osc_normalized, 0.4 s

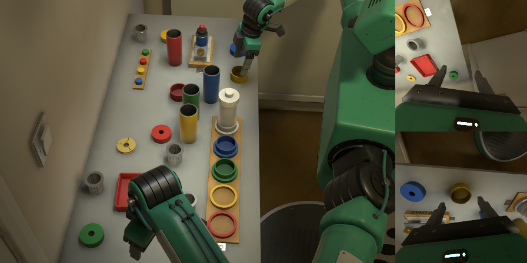R 408 -352 68, 16 8 -98, -42 91 0, 80. L 475 399 211, 17 -4 -99, 25 97 0, 71. Camera 267 815 1085, 15 -63 -76, -97 -24 1

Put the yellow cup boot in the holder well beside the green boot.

[-0.004, 0.006, -0.148, -0.001, 0.001, 0.013, -0.45, 0.000, 0.000, 0.000, 0.000, 0.000, 0.000, -0.28]
